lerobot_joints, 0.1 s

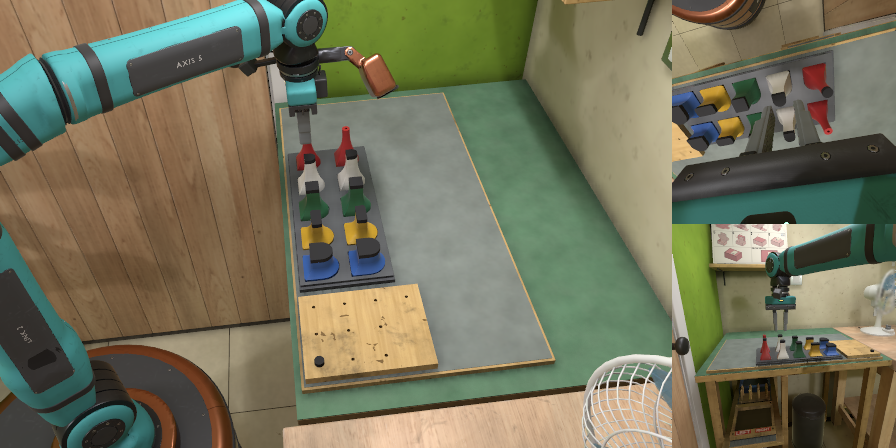R joints -32 -6 99 0 87 31, 512 286 149, 0 1 -100, -3 100 1, 26. Base. Camera 520 -623 823, 3 70 -71, 100 -8 -4
{"j1.pos": -32.2, "j2.pos": -6.1, "j3.pos": 98.9, "j4.pos": 0.3, "j5.pos": 86.8, "j6.pos": 30.6, "grip.pos": 23, "forward.pos": 0.0, "left.pos": 0.0, "turn_left.pos": 0.0}

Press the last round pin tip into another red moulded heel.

{"j1.pos": -26.2, "j2.pos": -9.2, "j3.pos": 102.3, "j4.pos": 0.1, "j5.pos": 86.6, "j6.pos": 24.5, "grip.pos": 23, "forward.pos": 0.1, "left.pos": 0.0, "turn_left.pos": 0.0}
